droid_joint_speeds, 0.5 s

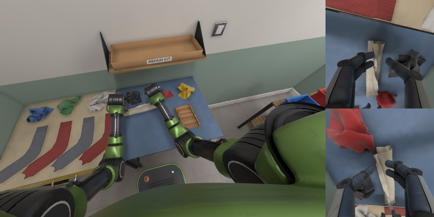R joints -19 18 91 -15 -64 -160, 638 -60 866, 11 0 -99, -99 0 -11, 25, tips 0 -21 145, 12 20 146, -12 20 146. L joints -10 12 98 -12 -65 -164, 622 150 862, 11 0 -99, 99 9 11, 25, tips 0 22 145, 12 -20 147, -12 -20 147. Torso joints 613. Base. Camera 101 -16 1604, 51 -12 -85, -23 -97 0

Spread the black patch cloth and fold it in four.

[-0.02, -0.01, 0.03, -0.01, -0.05, 0.01, 0.80, 0.000, 0.000, 0.000, 0.000, 0.000, 0.000, 0.000, 0.000, 0.000, -0.02, 0.01, 0.01, 0.00, -0.05, -0.01, 0.81, 0.000, 0.000, 0.000, 0.000, 0.000, 0.000, 0.000, 0.000, 0.000, 0.000, 0.000, 0.000, 0.000]
